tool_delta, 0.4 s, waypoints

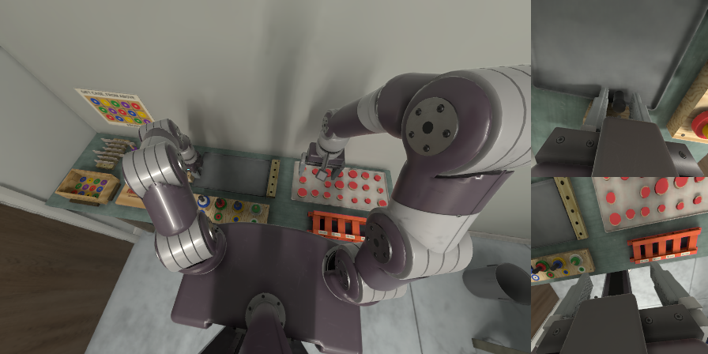R 169 555 316, 0 100 0, 99 0 -16, 94. L -333 845 483, 0 100 -1, -11 -1 -99, 36. Base. Camera 874, 0 88 48, 100 0 0

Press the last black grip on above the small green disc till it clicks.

R500501500500500500500 L501500498501500500464 B500499500
